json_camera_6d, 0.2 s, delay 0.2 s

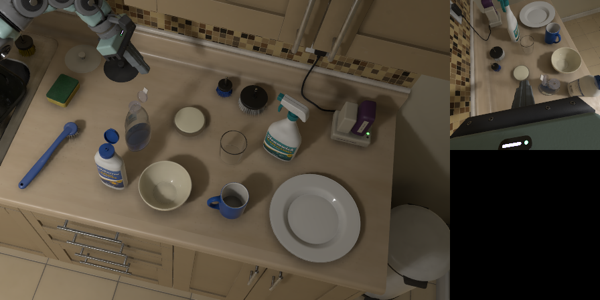R -217 -217 1305, 43 53 73, -25 85 -47, 0. Base. Camera 1351, 10 -45 -89
{"arm": {"position": [-0.217, -0.217, 1.305], "rotation": [0.866, -0.022, -0.499, -0.247, 0.850, -0.466], "gripper": 0.000}, "base": [0.000, 0.000, 0.000]}

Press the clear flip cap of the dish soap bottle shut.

{"arm": {"position": [-0.194, -0.178, 1.326], "rotation": [0.865, -0.031, -0.501, -0.239, 0.852, -0.465], "gripper": 0.000}, "base": [0.000, 0.000, 0.000]}
